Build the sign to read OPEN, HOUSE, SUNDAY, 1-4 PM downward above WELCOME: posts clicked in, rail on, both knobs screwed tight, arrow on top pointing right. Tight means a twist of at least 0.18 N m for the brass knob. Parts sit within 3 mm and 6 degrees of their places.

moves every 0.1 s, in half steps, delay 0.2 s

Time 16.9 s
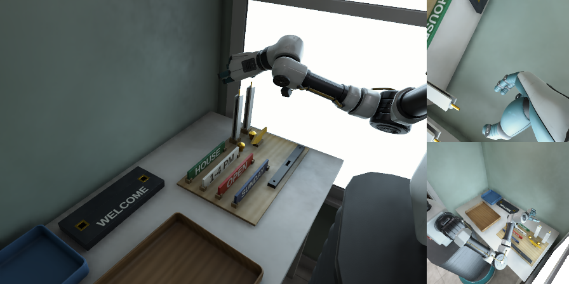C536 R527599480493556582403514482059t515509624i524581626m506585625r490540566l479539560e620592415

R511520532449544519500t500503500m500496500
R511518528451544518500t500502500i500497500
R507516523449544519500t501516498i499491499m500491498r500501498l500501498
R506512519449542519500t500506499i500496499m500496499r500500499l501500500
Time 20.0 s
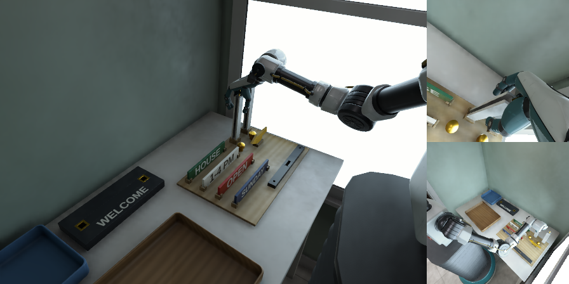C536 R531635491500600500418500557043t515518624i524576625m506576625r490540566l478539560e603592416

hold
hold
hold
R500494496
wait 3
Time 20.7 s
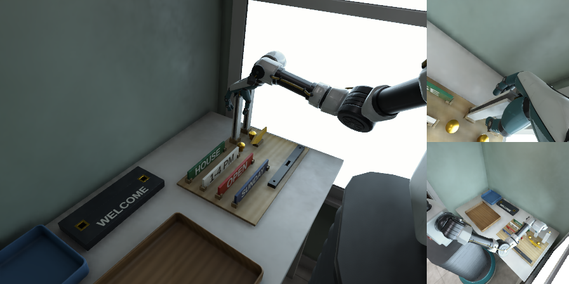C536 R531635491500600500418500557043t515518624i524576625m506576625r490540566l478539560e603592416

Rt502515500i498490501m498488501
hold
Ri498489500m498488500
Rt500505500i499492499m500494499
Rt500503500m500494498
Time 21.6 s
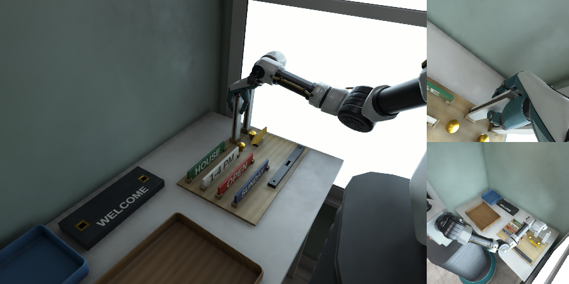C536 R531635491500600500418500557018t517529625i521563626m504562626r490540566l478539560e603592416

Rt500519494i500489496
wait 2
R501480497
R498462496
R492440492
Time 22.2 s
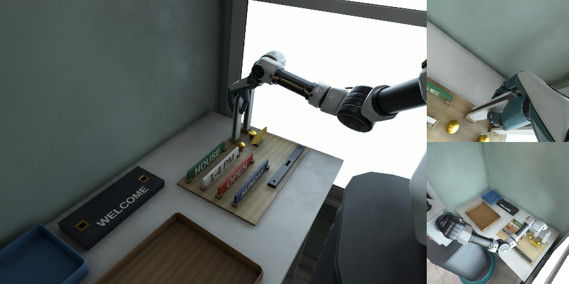C536 R531635491500600500418500557017t516528625i521560626m504559626r490540566l478539560e602592416

R482428483
R457432464
R434450445
R420466436
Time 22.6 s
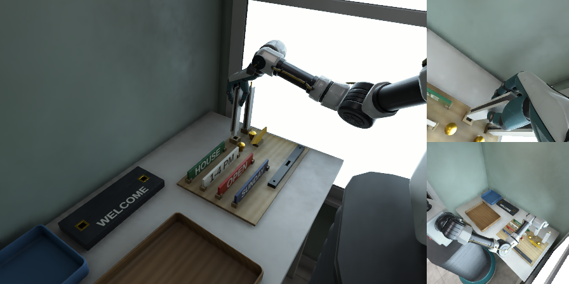C536 R529625489500600500418500557017t516528625i521560626m504560626r490540566l478539560e603590418

R414476432
R413484430
R415488431
R415492431
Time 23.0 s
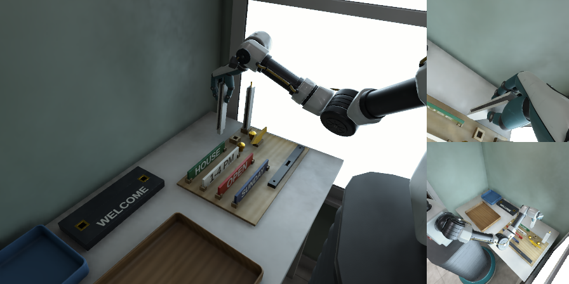C536 R513617477500600500418500557017t516528625i521560626m504560626r490540566l478539560e588594412

R415496431
R415498431
R415500431
R416502433
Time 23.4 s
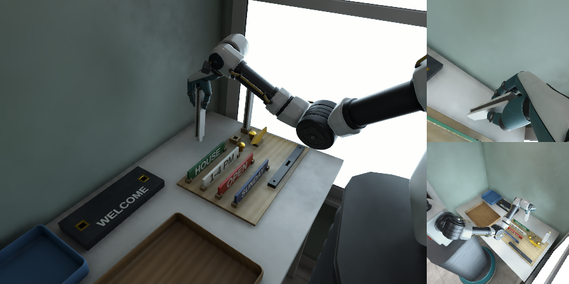C536 R492616461500600500418500558017t516528625i521560626m504560626r490540566l478539560e566595397

R415506431
R416508433
R418510432
R418514432
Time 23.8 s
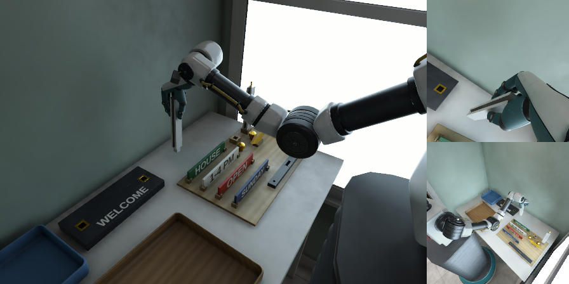C536 R475617448501600500418501557017t516528625i521560626m504560626r490540566l478539560e555592388

R422520437
R437526448
R459528463
R482516482
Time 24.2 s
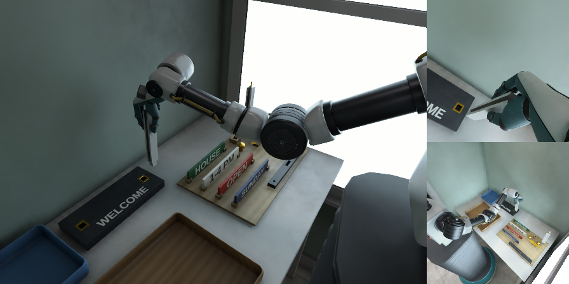C536 R457621435501600500418501557017t516528625i521560626m504560626r490540566l478539560e543585379

hold
hold
R503496497
hold
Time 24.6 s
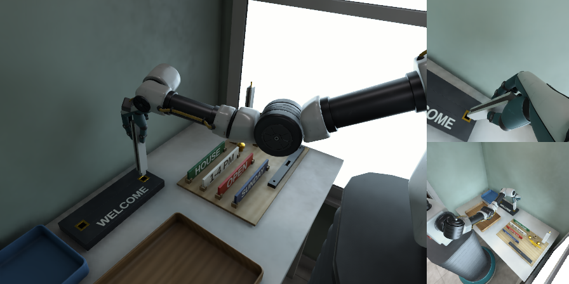C536 R451626430501600500418500557017t516528625i521560626m504560626r490540566l478539560e540582376

hold
hold
R503498497
hold
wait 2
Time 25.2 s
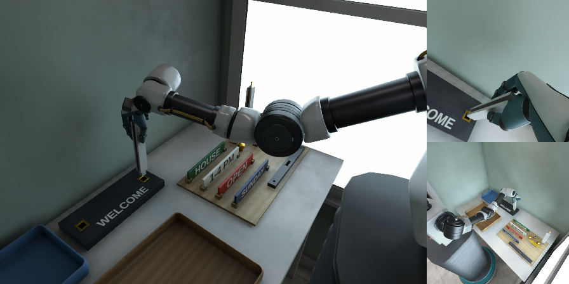C536 R452626430500600500418500557017t516528625i521560626m504560626r490540566l478539560e541582376

R496498495501494497500
R493502494500490496500
R496508495
R501514497501498497500
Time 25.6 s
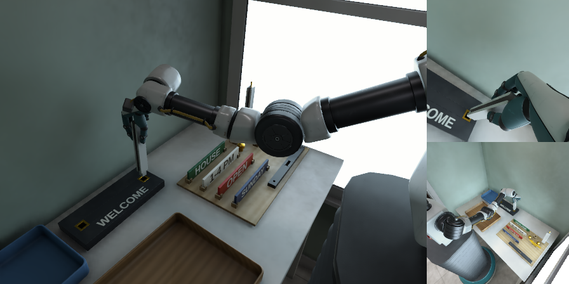C536 R451627430502600500417501555017t516528625i521560626m504560626r490540566l478539560e539580377

R503514497
R501508497
R501510497
R503510497
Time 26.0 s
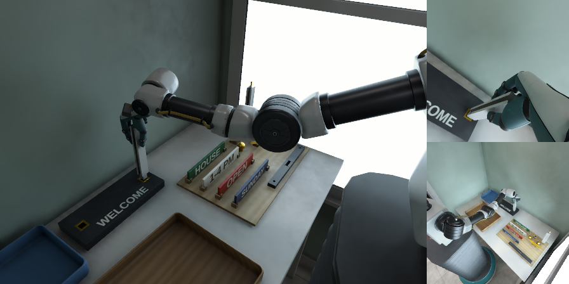C536 R451630430503600500416503554017t516528625i521560626m504560626r490540566l478539560e539579377

R503506497
hold
hold
hold
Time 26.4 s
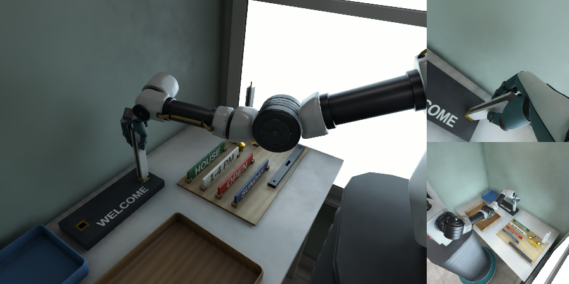C536 R451632430503600500416503554017t516528625i521560626m504560626r490540566l478539560e539579377

R501510497
R499524498
R499530498498498501500
R503536497
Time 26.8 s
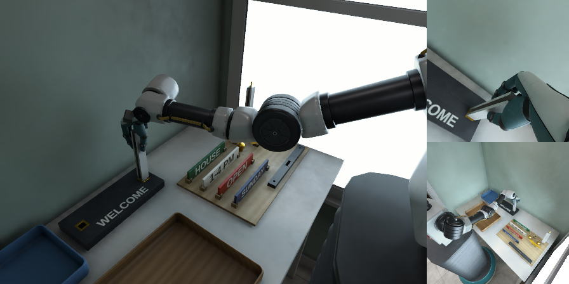C536 R450635430503600501416502554016t516528625i521560625m504559625r490540566l478539560e539578377

R507542495499500498500t498507498i500502500m500503500
R506532498t499513498i499504501m501506501
R505530496t500519495i499506501m501509501
R505526496t500525494m501504501
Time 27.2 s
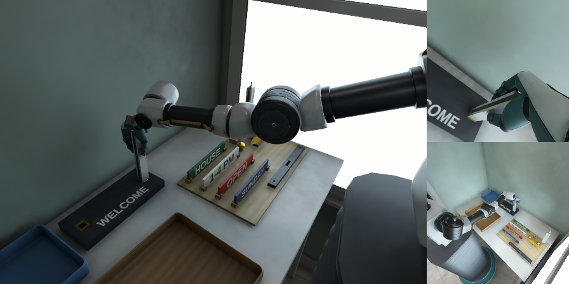C536 R450638430502600500415502553020t515526625i521561625m504561625r490540566l478539560e537575379

R506508498t501530491i500499500m500498500
R504490498t502534488
R500476500t503535485
R498466501t503535483i501495499m499497499
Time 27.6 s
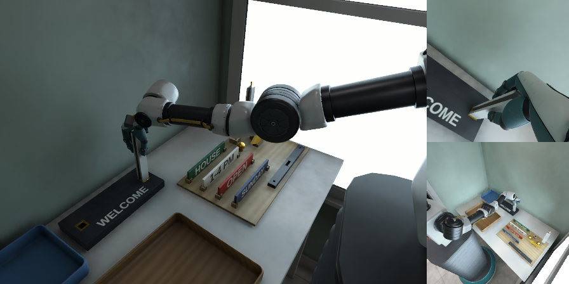C536 R451638429505600499415505553018t515530625i520564626m505564626r490540566l478539560e537575379

R496464502t503535482i501491497m499493498
R496472500t503531483m499487496
Rt502525486m500484494
Rt501522488i499486496
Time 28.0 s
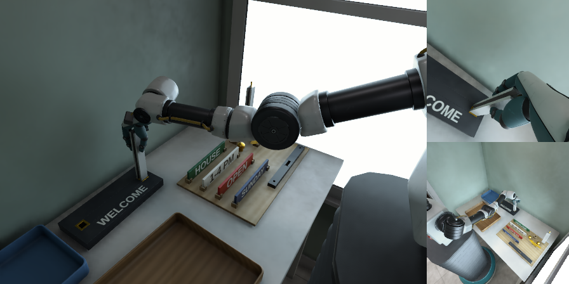C536 R451636430505600499415505553016t515538623i522569627m503569628r490540566l478539560e539579377

Rt501516493i499490498m501489496
R501488497500500500500t501507498i500497499m501497499
R505498496499500498500t501501500i500503500m500503500
R505488496t501499500i500505500m500505500
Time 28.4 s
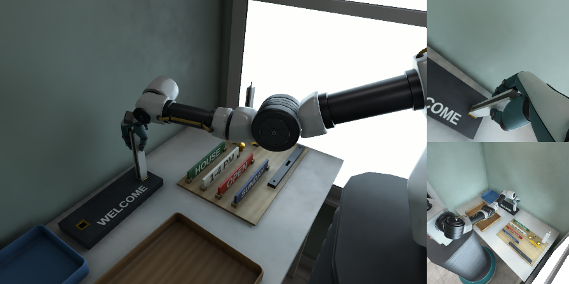C536 R451635430504600499415503553017t514535623i522568627m502567628r490540566l478539560e539579377

R503470497t500497500i499506500m499506500
R503444497t500483500i500511499m501511498
R503424497t500480500i501506499m503506498
R502406495t500487501i501502499m504503498
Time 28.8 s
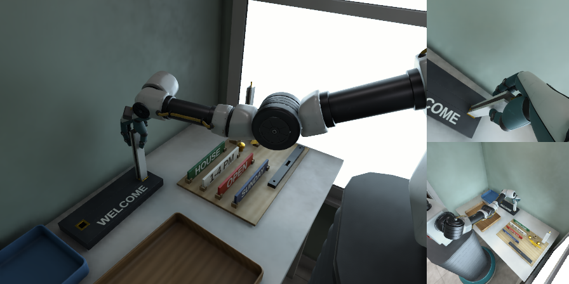C536 R451628430504600499415504553030t515530623i522575626m502575627r490540566l478539560e539579377

R506398500t500496501i501498500m503499500
R533422523i501498500m501499500
R564454550m501499500
R581474566500502500500
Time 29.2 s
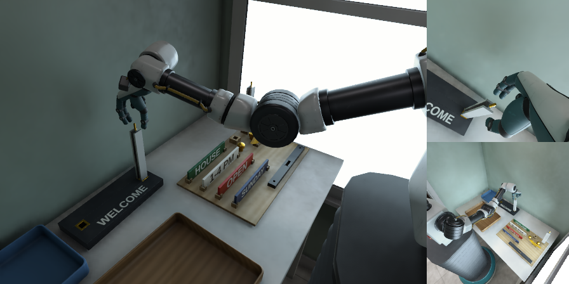C536 R452611430504600499415504553046t515517624i523577626m506578626r490540566l478539560e538577377

R585480569
R585486569
R581488566500500500500
R581490566501502502500
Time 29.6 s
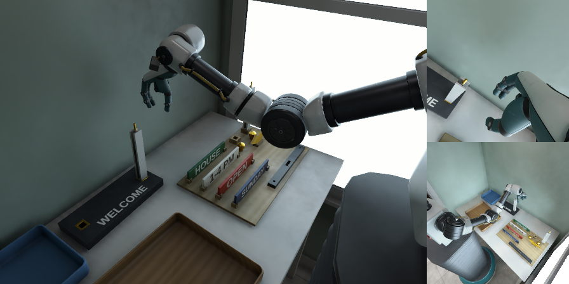C536 R469606445504600499416503554044t515517625i524576626m507577626r490540566l478539560e546584386

R584490567
R585490569
R585492571498502501500
R585494569
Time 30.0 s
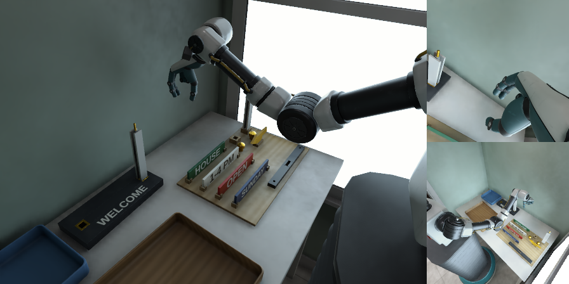C536 R487605460503600500416502555044t515517625i524576626m507577626r490540566l478539560e558588398

R583494565501502502500
R583494565
R584496567
R583496570501502502500
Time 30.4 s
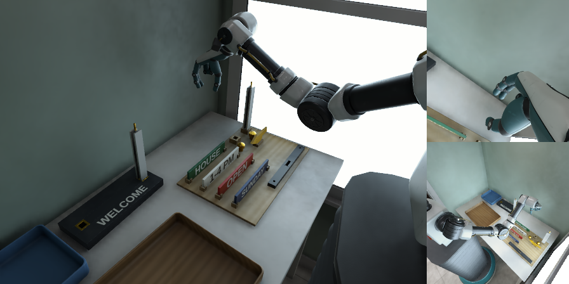C536 R507604477502600499417502556044t515517625i524576626m507577626r490540566l478539560e578588413

R584498567
R584500567
R581502566501502502500
R581506566
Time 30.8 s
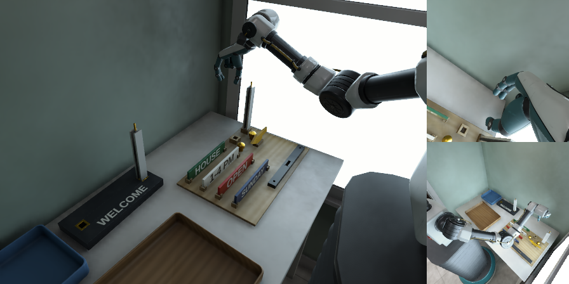C536 R523604491501600500417501556044t515517625i524576626m507577626r490540566l478539560e590584420

R580510564
R564516551503502501500
R544520534
R523512514
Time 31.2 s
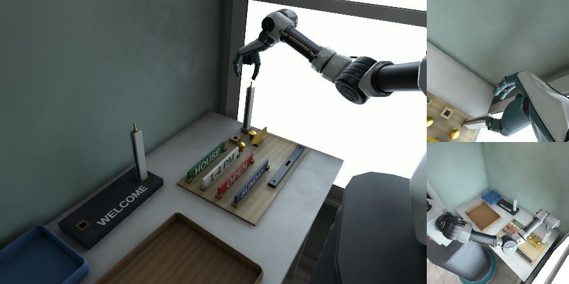C536 R541608507500600500418500557044t515517625i524576626m507577626r490540566l478539560e602576427

R507500501500500500500
R500496496
hold
hold
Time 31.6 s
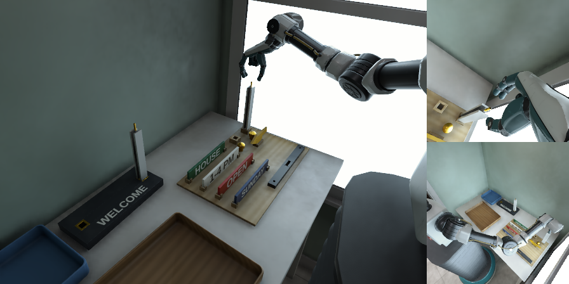C536 R544610509500600500418500557044t515517625i524576626m507577626r490540566l478539560e603575428

hold
R501512497
R500530496
R500550496
R500566496
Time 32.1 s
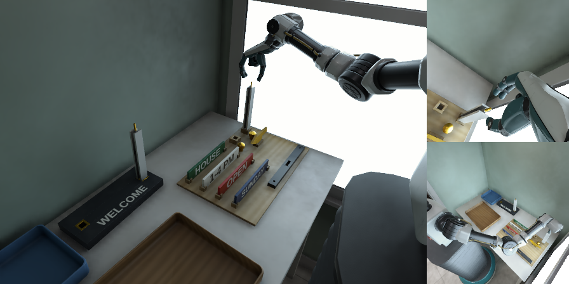C536 R544611509500600500418500557044t515517625i524576626m507577626r490540566l478539560e603575427

R500576496
R500576496
R501560497
R501538497
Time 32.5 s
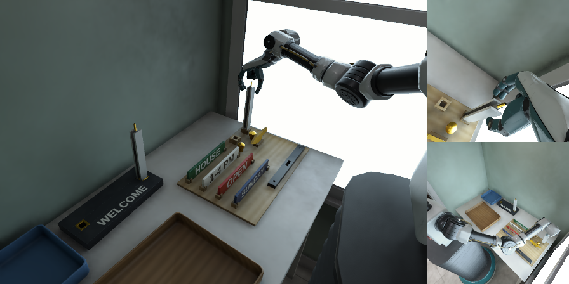C536 R544625509500600500418500557044t515517625i524576626m507577626r490540566l478539560e601579425

R502516495
hold
hold
hold
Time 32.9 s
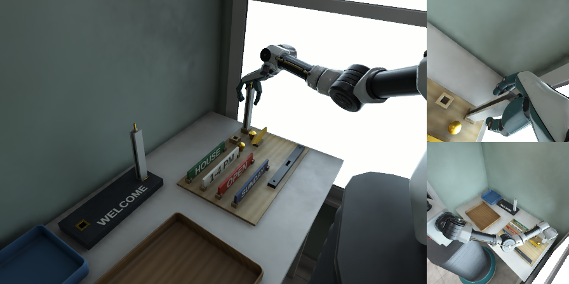C536 R543635509500600500418500557044t515517625i524576626m507577626r490540566l478539560e597581423

hold
R500496496
Rt502515500i497488500m497487500
Ri497489500
Ri498488500m498487500
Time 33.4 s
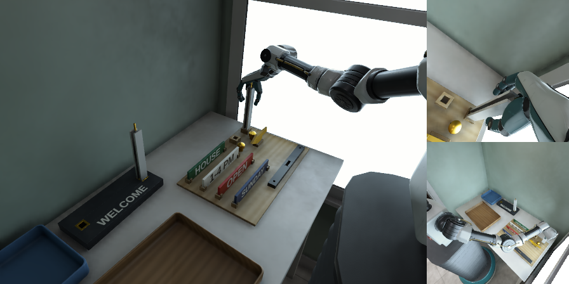C536 R544635509500600500418500557039t515520625i523574626m506574626r490540566l478539560e597581423

Ri499493499m500493499
Rt500504500i500494500m500494499
Rt500506499i500492499m501493498
Rt500510498i500490498m501492497
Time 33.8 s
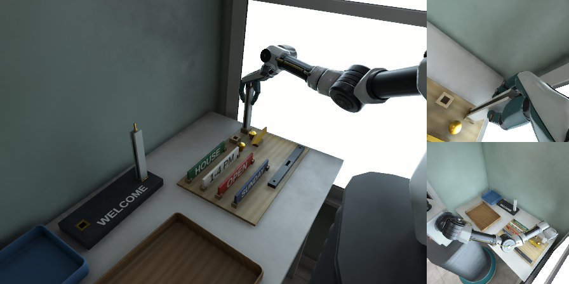C536 R544635509500600500418500557019t517529625i521563626m504563626r490540566l478539560e597581423

Rt500513496i500489496m501491496
Rt500517494i499490496
Rt500520493i499492496
hold
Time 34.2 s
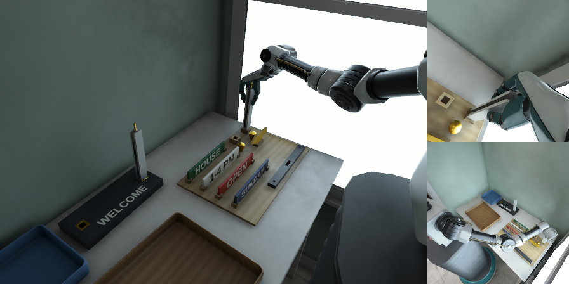C536 R544635509500600500418500557017t516528625i522560625m505560625r490540566l478539560e597581424

hold
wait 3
R502492495
hold
hold
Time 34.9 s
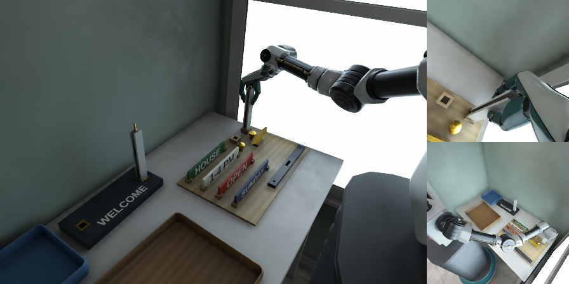C536 R543635509500600500418500557017t517530625i521562625m505561625r490540566l478539560e598581423

hold
R500482496
R500468496
R500452496
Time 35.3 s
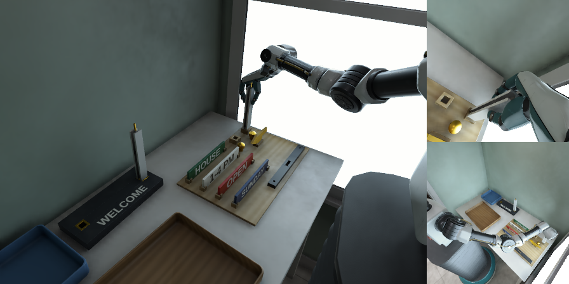C536 R544634509500600500418500557017t517530625i521562625m505561625r490540566l478539560e598581424

R494442490
R472444473500502500500
R447454455
R432468446500504500500
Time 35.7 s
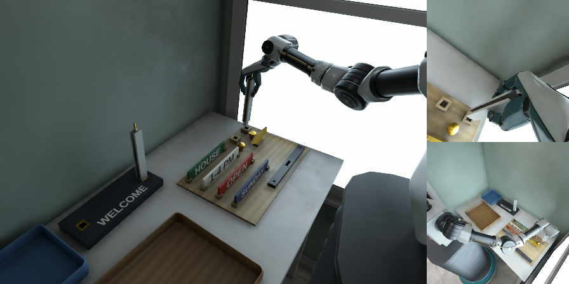C536 R541624507500600500419500558017t517530625i521562625m505561625r490540566l478539560e601581424

R430474446500504500500
R442484454
R458488465500502500500
R479494481
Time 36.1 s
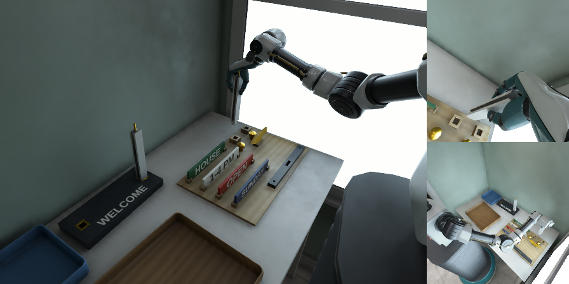C536 R527619497500600500420500560017t517530625i521562625m505561625r490540566l478539560e595585420

R494494492
hold
hold
hold
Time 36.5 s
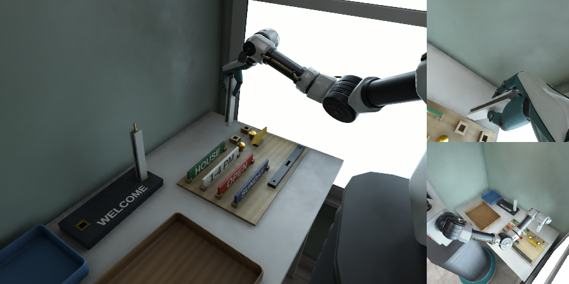C536 R524619494500600500420500560017t517530625i521562625m505561625r490540566l478539560e593586419

hold
R501496497
R501498497
hold
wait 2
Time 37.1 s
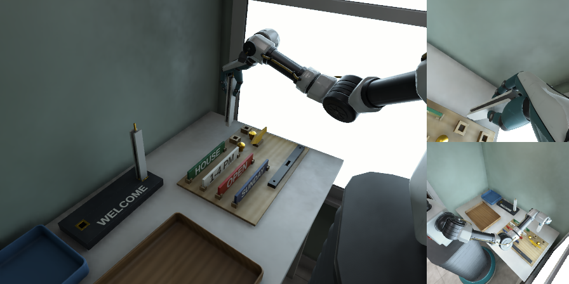C536 R524619495500600500420500560017t517530625i521562625m505561625r490540566l478539560e593586419

B501503502
B502513506
R498494494 B504527513
B505540519
B506550524
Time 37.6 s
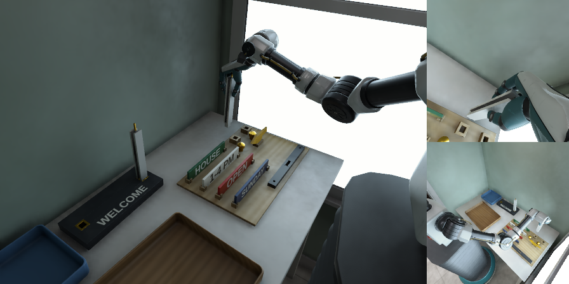C536 R522620493500600500420500560017t517530625i521562625m505561625r490540566l478539560e591586417

B507558527
B508561529
B508558528
B507553526
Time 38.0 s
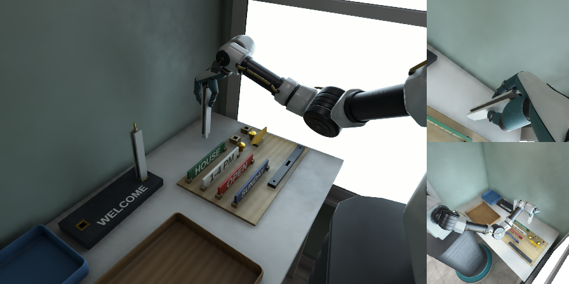C536 R494619465500600500415500553017t517530625i521562625m505561625r490540566l478539560e567587393

B506545522
B504533516
B503520510
hold
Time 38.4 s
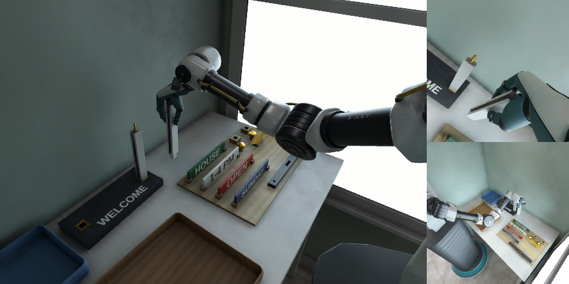C536 R471619439500600500412500547017t517530625i521562625m505561625r490540566l478539560e551586375

hold
R508478477 B500500500
R504456440
R481456411502502499500
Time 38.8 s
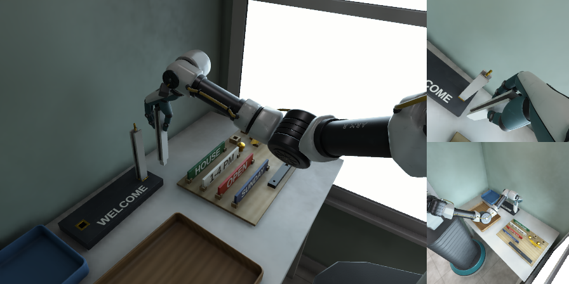C536 R469619435500600500411500546017t517530625i521562625m505561625r490540566l478539560e551587373

R456474403
R441494414501502497500
R432504424
R429512432500502500500
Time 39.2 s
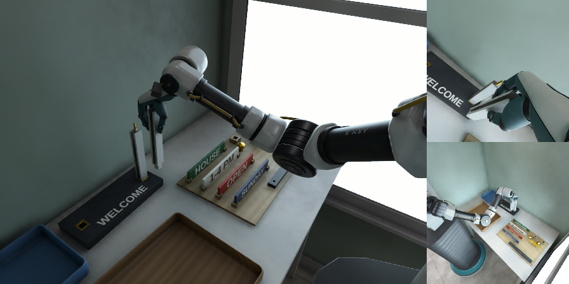C536 R463612418500600501412500547017t517530625i521562625m505561625r490540566l478539560e546593365

R427516433500502500500
R425516433
R425516433502502499500
R424520436
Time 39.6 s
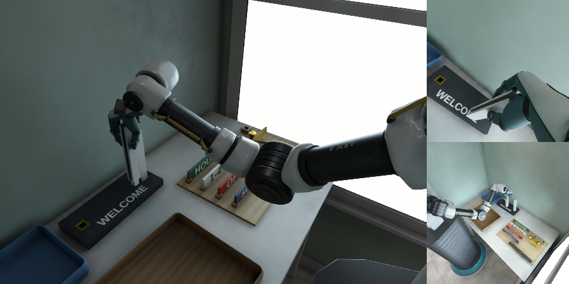C536 R447616404501600501412500548017t517530625i521562625m505561625r490540566l478539560e530595351

R423522439502502499500
R424522442501504502500
R428522445
R441518455
